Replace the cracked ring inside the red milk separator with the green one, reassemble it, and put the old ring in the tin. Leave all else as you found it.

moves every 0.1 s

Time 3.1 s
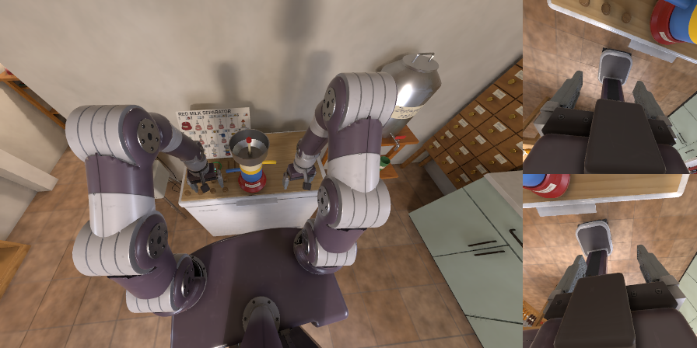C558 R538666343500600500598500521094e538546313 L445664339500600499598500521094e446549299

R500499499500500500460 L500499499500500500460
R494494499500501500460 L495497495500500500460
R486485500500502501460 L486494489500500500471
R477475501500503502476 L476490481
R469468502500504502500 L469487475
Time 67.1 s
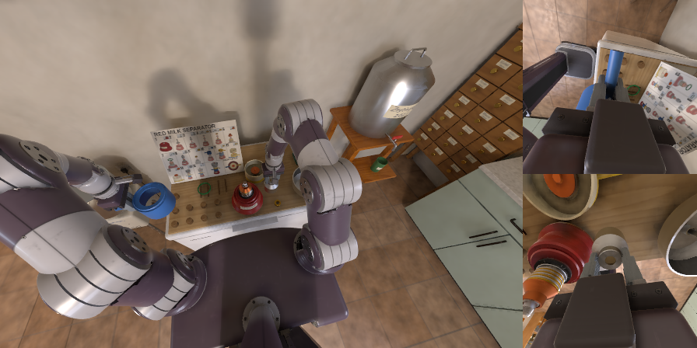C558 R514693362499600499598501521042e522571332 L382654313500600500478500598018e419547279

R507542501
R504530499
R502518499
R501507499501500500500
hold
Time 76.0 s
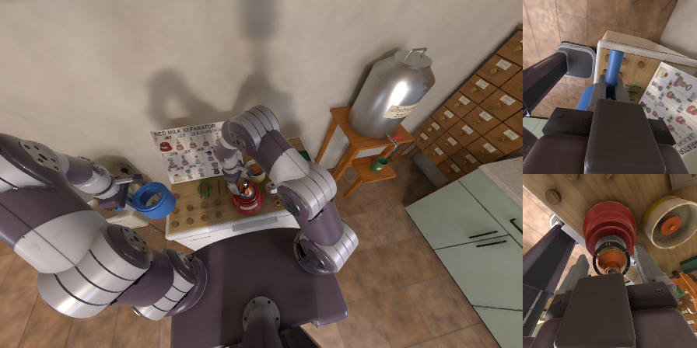C558 R476679351513599497526500596084e496568320 L383654314500600500478500598018e419547280

R501479499
R502470497499504502500
R504470494497511506500
R506478491496519510500
R507489489495526513500
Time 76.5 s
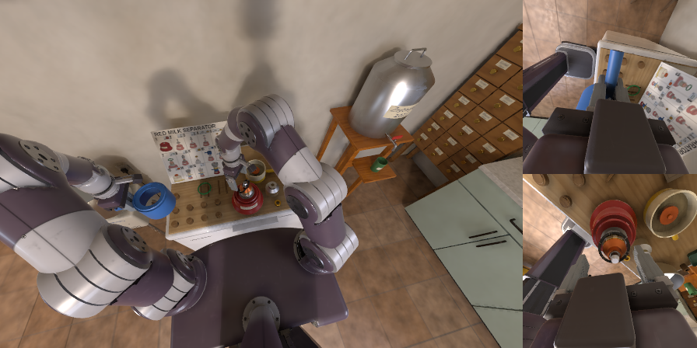C558 R477667349505600493540505592084e503558317 L383654314500600500478500598018e419547280

R507497488494529514500
R507499488494530515500
R507499488494530516500
R507499489494530516500
R507499490494530515500
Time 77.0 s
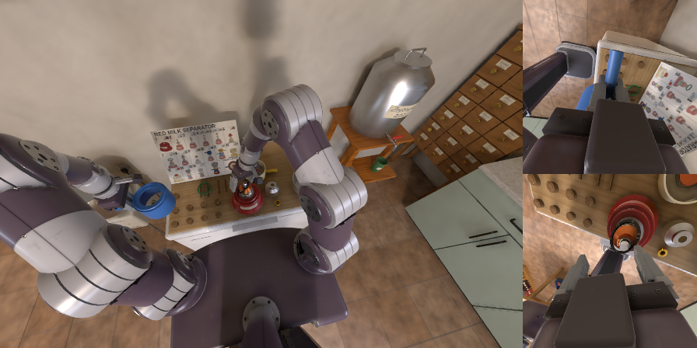C558 R480666343472596489576529558084e514554316 L382654314500600500478500598018e419547280

R507499491494530515500e519498497
R508499491494530516500
R508498492494530516500
R508499492495530515500
R507500493495529515500
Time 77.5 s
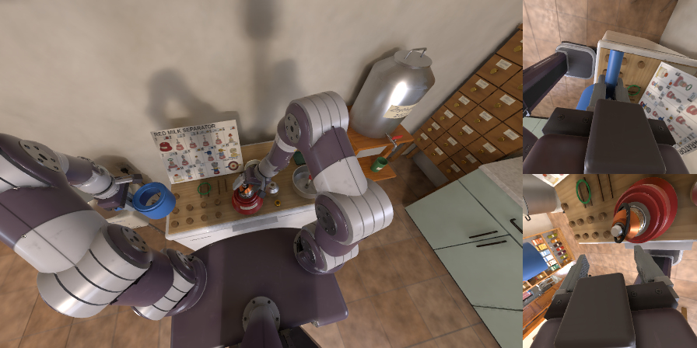C558 R483666338445584503583554509084e524555311 L382654314500600500478500598018e419547280

R505505494495526513500
R501511496496521511500
R497517499498514507500
R494521501
R494517501
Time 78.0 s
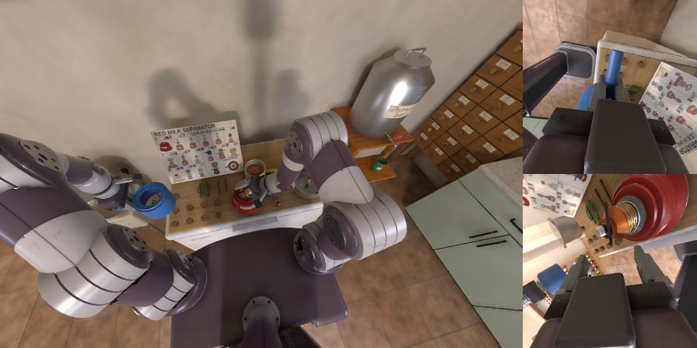C558 R482673337435574518572567481084e525564311 L382654314500600500478500598018e418547280

R497508500
hold
hold
hold
hold
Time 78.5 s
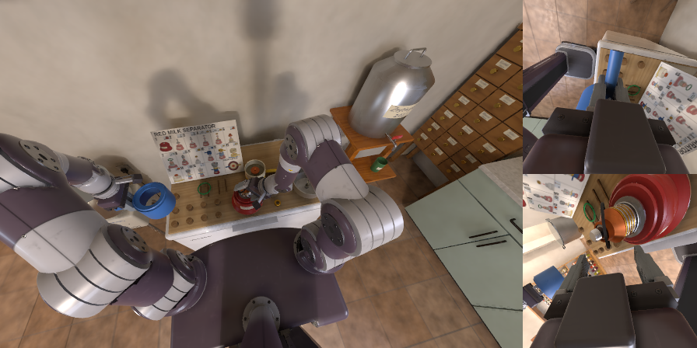C558 R481675338436574518572567481084e524566312 L382654314500600500478500598018e419547280

R497503500500502500460
R494506501500505500460
R492509501499505500460
R491510501500503500471
R492511501
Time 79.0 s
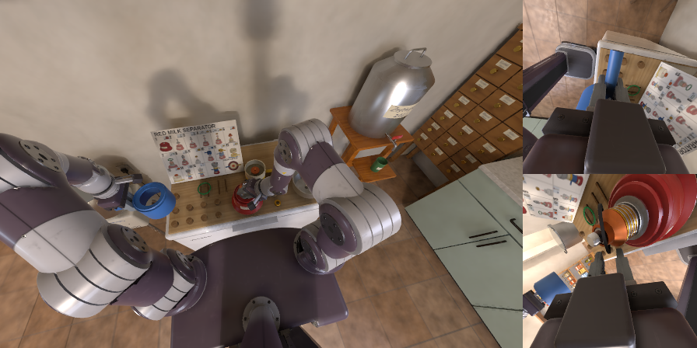C558 R478679339437575521571567476019e521569312 L382654314500600500478500598018e419547280

R493509501
R497504501500500500500
R500501499
hold
R501499499
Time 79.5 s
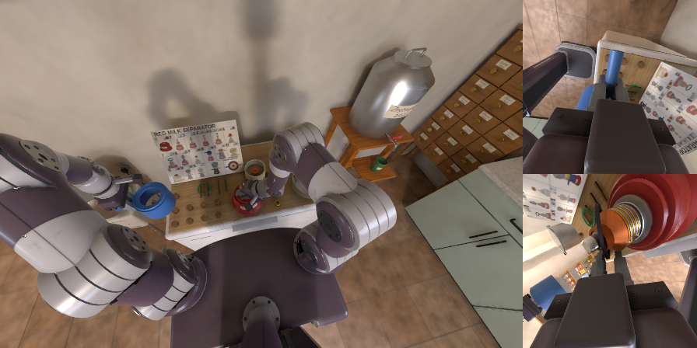C558 R476682339437575521571567476019e519572312 L382654314500600500478500598018e419547280

R501499499500500500481
hold
hold
hold
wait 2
R501499500501500501500
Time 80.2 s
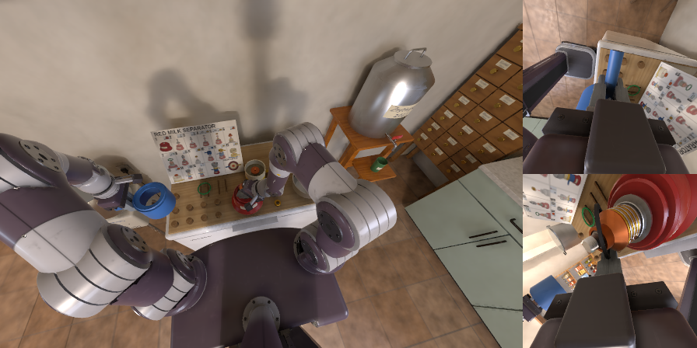C558 R476682339437575521571567476003e519572312 L382654314500600500478500598018e419547280

R501497499502500506500
R501495499504500512500
R501494498505500515500
R501492498504500514500e511514501 Le500499500
R501488499503500509500
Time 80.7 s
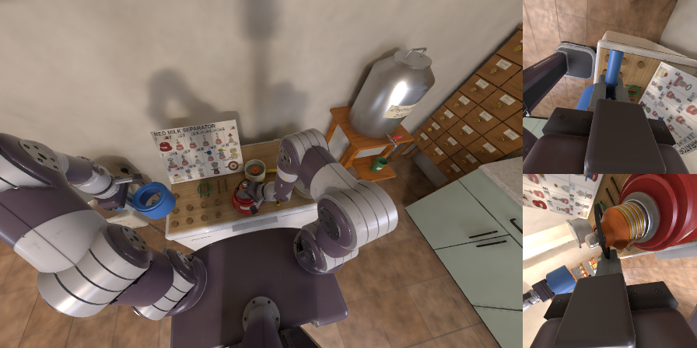C558 R475679339424559526556581481003e523577314 L382654314500600500478500598018e418547280

R501483499
R501474499
R500467499
R500463499
R502465501e506470486 Le500501500
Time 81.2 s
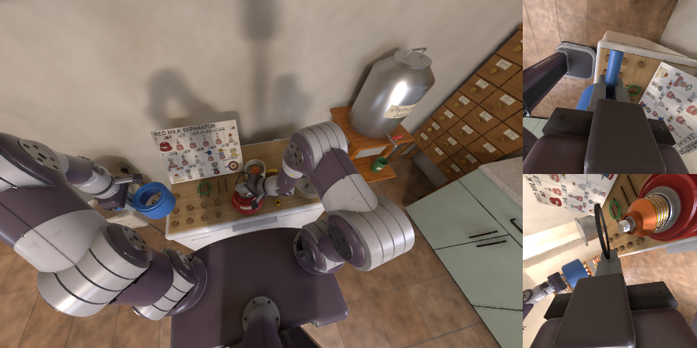C558 R475664339423558527555581482003e526566307 L382654314500600500478500598018e418547280

R508476512499503500500
R514489525498507498500
R520507536497510497500
R524520542496512496500
R527527545496514495500
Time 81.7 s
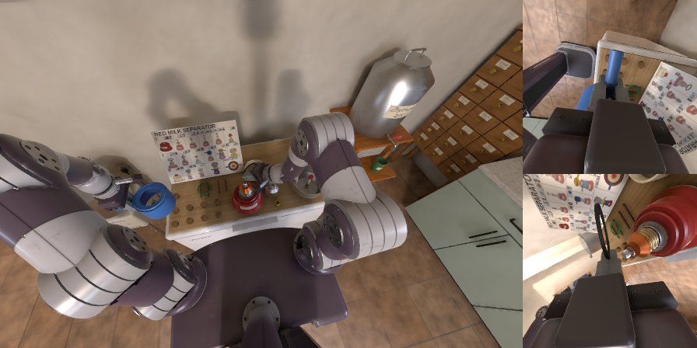C558 R484665355430563534555578469003e530563311 L382654314500600500479500598018e419548280

R527527544497514495500
R528527543497514495500
R527526542497514495500
R527527543497514495500
R527527543497513495500
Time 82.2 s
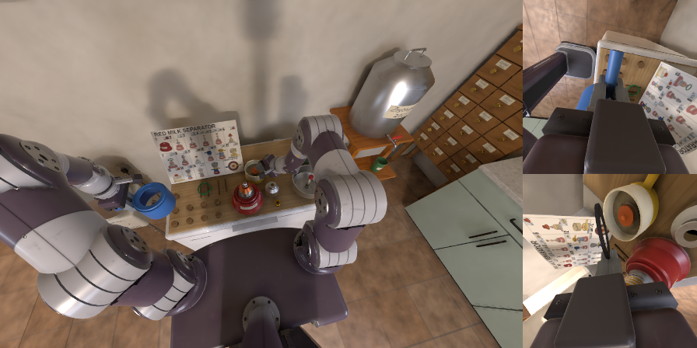C558 R498680377444570544551571452003e533574324 L382654314500600500478500598018e419548280

R528527544497514495500
R527526543497514495500
R527527543497514495500
R527526542497513495500
R527526542497513495500
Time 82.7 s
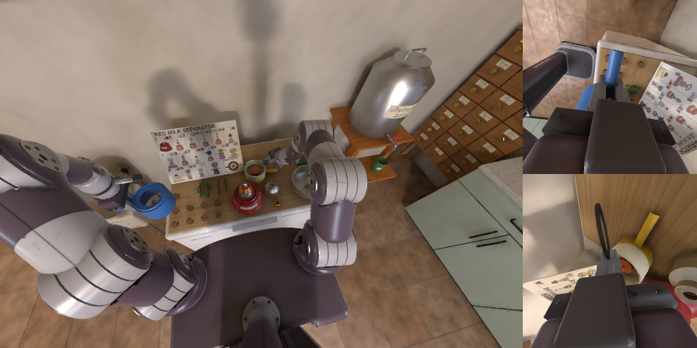C558 R510693397459577549545564438003e536588336 L382654313500600500478500598018e419548280

R527527543497514495500
R525530540497513495500
R523531534497511495500
R515529521499507497500
R507524509500504499500
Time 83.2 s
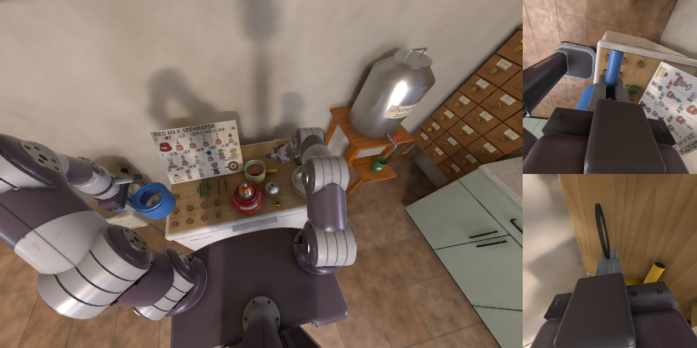C558 R522710415474582551536557426003e537604346 L382654313500600500478500598018e419548279

R502514502
hold
hold
hold
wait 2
R500500498
